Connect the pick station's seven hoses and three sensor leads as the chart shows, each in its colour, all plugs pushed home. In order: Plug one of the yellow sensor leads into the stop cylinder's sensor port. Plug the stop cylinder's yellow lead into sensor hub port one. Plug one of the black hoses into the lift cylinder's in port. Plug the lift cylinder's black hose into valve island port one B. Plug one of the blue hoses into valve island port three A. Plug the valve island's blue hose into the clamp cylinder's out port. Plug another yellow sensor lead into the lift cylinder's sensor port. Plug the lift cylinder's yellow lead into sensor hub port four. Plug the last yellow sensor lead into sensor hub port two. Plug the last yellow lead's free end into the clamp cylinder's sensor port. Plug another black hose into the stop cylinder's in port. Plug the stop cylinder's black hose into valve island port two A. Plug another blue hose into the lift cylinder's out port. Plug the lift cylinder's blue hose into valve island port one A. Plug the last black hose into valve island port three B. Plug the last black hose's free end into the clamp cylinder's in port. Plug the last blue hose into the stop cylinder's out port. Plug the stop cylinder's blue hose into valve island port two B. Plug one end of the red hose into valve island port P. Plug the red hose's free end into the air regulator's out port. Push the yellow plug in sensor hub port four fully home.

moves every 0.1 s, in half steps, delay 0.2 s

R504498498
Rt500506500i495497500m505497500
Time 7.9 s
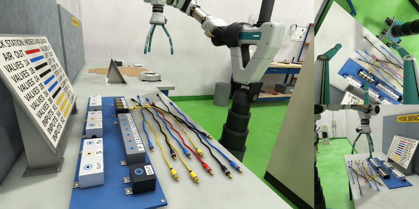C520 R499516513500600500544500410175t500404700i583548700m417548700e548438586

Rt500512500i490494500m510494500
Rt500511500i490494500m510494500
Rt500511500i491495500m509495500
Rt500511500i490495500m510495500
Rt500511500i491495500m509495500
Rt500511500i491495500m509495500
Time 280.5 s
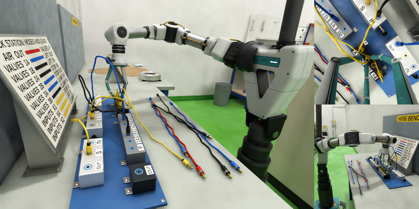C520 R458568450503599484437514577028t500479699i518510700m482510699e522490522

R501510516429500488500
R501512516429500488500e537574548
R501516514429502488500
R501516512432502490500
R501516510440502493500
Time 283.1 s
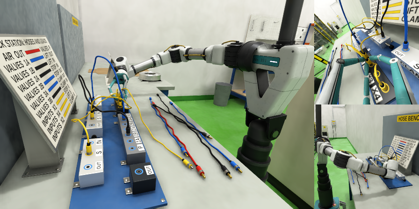C520 R459570451514544411444577530013t500491699i514508699m487507699e535519540

Rt500510496m512496495
Ri485491495m511499497
Rt500508497i485490494m511500497
hold
hold
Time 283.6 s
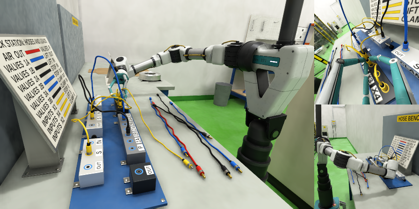C520 R459570451514544411444577530008t500493698i512508699m490503698e535519540

R502498498506500500500t500510497i484491494m514495495
R502498496512500503500t500511496i484490493
R502496494516500503500i483490493m514495494
R502498494518502503500t500513495i481489492m516494493
R502498496t500515494i479488491m519493492
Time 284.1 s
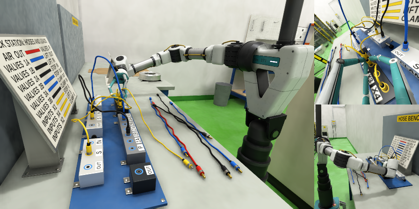C520 R459570451514547413443576532007t500493698i512507699m491502698e535518540

Rt500516493i476486489m521492491
R502500498504500500500m520493492
Rt500516494
hold
hold
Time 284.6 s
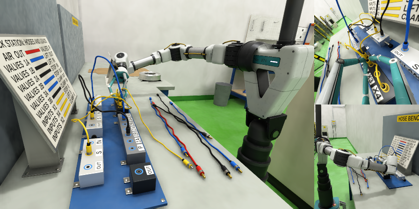C520 R459570450513553416443573538006t500494697i512507699m492500697e535516540

R500504500t500519493i473484487m523492490
R500508500t500519492i472483486m524492489
R500510500t500520492
R502512502
R502516502
R500518502
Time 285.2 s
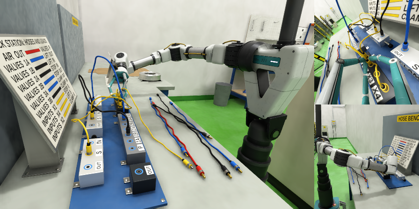C520 R459570450513553416443573537005t500494698i512507699m492499697e534516540

hold
hold
Ri472486487m523495490
hold
R502514500
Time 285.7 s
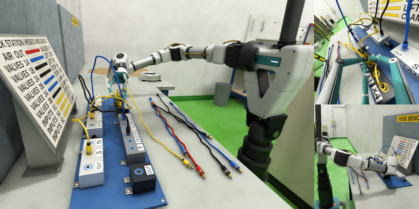C520 R459570450513553416443573537006t500492698i512505698m493498696e534517539

hold
hold
R502516502t500522491i472485487m522496491
R502518502
hold
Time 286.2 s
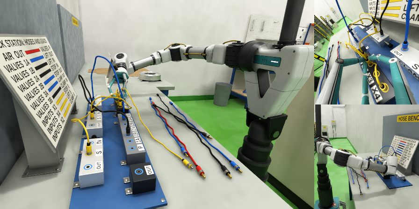C520 R459570450513553416443573537006t500492698i512505699m493498696e534517539

R502520500
hold
hold
hold
Ri470488487m520498493
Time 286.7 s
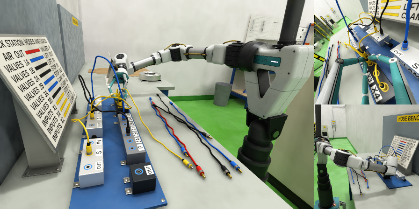C520 R459571450513553416443573537006t500492698i513504698m494497696e534517539

R500514498
R500516498
R500518498502500500500
hold
Rt501523490i470490487
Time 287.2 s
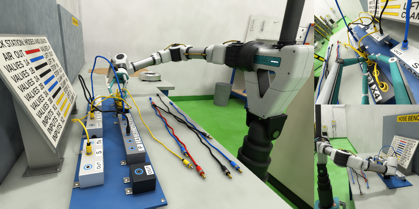C520 R459572450513553416443573537006t500492698i514503698m494497695e534517539

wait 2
Rt501522491i471491489m518500495
R502514498t501521491i472492489m517501495
hold
R502514496t501520492i473492490m516501496
Rt500516494i476495491m519494492
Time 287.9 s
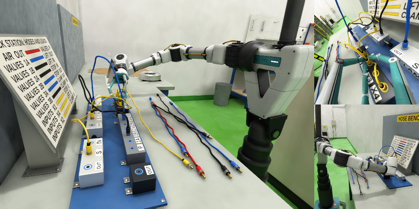C520 R459572450513553416442573537004t500494697i512502698m494497696e534517539

Rt500516494
hold
hold
R502504506
hold
Rt500513495i483496494m516495494
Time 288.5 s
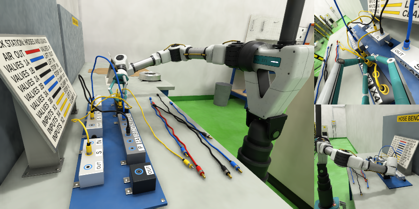C520 R459573449513553416442573538000t500495697i508499697m493498696e534517539

R502502506t500505498i493499498m506498498
R500498506502500500500t500499500i500501500m499500500
R500488502514500501500i500501500m499501500
R500478500528500504500t500500499i500502499m499502500e492464494
R500464496548500507500t500499499i500503499m499502500e483442485
R500456492562500509500t500495500i503504500m497504500e475426475
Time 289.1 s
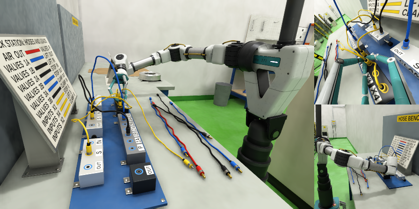C520 R459573450513556418443571540006t500492698i511499698m491498697e534517539

R501456488571500512500t500493501i503507501m496508501e468418462
R501464486575500512500t500493502i504508502m497510502e463418450
R501474484577500514500t500496501i502504501m497509502e455414436
R503482482577500514500i500501501m499503501
R503488482571500514500m500499500
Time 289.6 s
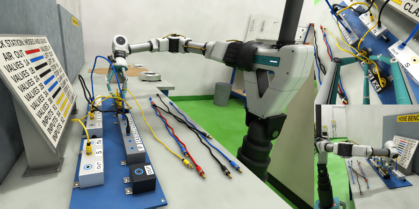C520 R458568450509586449439545565021t500483699i515508699m485508699e530503535

R505492484563502511500
R503494486552502509500
R503496490542500508500
R502498494528500505500
R504496496
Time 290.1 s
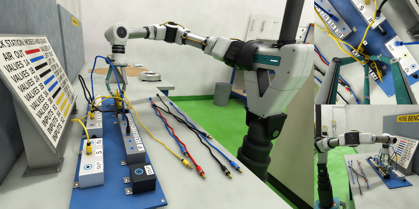C520 R458568450502600491438508578022t500483699i515508700m484509699e521488520

hold
R504498498
hold
hold
R504498502488500497500t500497500i502501500m498501500
R504498506474500497500i503502500
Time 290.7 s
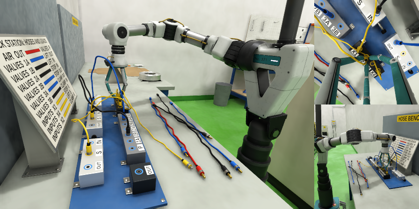C520 R458568450500600500437500578022t500483699i515508700m484509699e519485515

R505500512456500494500
R505502516442500493500
R505504518436498493500e547570589
R505506518432500492500e550574583
R503508516432500492500e546576571
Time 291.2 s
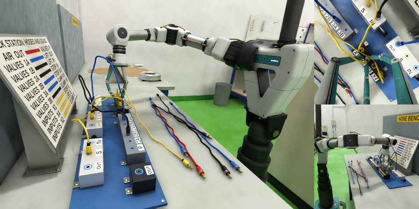C520 R459568450504597477438520575028t500480699i518510700m483510699e523491524

R503510514432500492500e541574558
R501514514432498492500
R501514512432498492500
R501516512438500493500
R502514508446500493500
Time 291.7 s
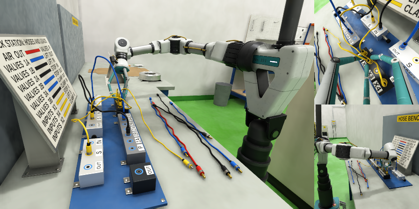C520 R459569451509576436439555557028t500480699i518510700m483510699e532505538

R502510506458500496500
R502508502470500496500
R502504502482500499500
hold
R504498498496500500500
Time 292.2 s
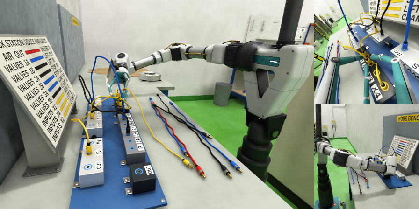C520 R459570451512553416441572537028t500480699i518510700m483510699e536516541

hold
Rm498502501
hold
Rt500504501i495497500m504499501
Rm504498500
Rt500505500i495497500m505497500
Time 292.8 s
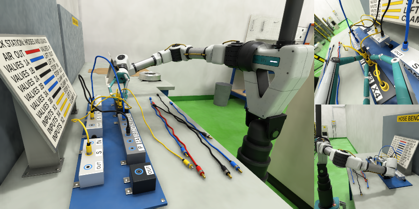C520 R459570451512550414441573534027t500480699i518510700m483509700e536517541

Rt500506500i499500500m505497500
Rt500506500m505497500
Rt500506500m501500500
Rt500506499m500501499
Rt500504498i495497498m507497497
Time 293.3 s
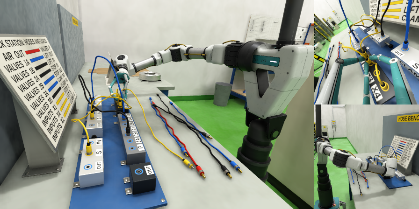C520 R459571451512549414441573534014t500489700i515508700m488506700e536517541

Rt500508496i486492495m516491494
Rt500511495i483490493m518490493
Rm515494495
Ri483489493m512498496
Rm512499496
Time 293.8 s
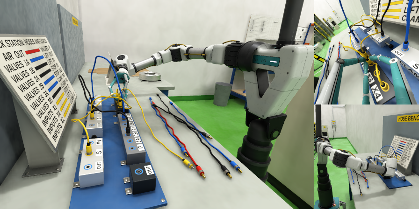C520 R459571451512549414441573534008t500493698i514508700m493501698e536517541

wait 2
R500498498504500500500t500511496i482487492m515499495
R500498496508500502500
R500498496510500503500t500512495i480486491m517499494
R500498496510500503500t500514495i478484490m519498494
R500500496508502502500t500516494i475483488m522497492
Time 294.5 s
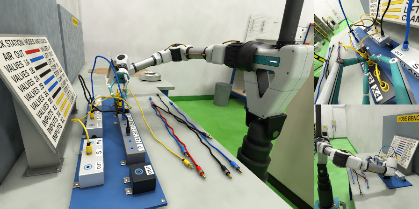C520 R459571451512551415441573535007t500493698i514508699m493501698e536517541

Rt500517493i474482487
Rm522498492
R502500498502500500500i476483488m522499492
hold
hold
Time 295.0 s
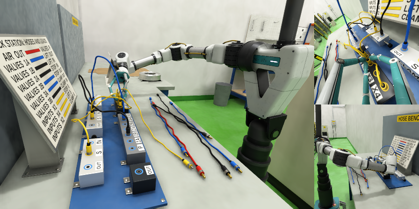C520 R459571451511555417440570539006t500493698i514507699m494501698e536515541

R502502498i475482488m522500493
R502506498t501519492i469479484m526498490
R502508498t501519492i468478483
R502510498t501519492i467479483
R502512498502500500500t501519492i467479482m526499490
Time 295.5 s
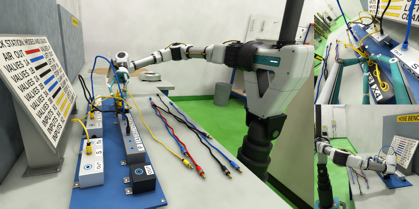C520 R459571451511555417440570539005t500494698i514506699m494501698e535515541

R502514498
Rt501519492i467482483m525500491
Rt501519492i468483484
hold
Rt501519492i467483484m524501492
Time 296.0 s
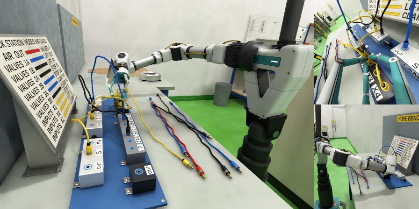C520 R459572451511555417440570539005t500493698i515504699m495499697e535516541

hold
hold
hold
R500514498t501519492i466484483m524502492
R500516500t501519493
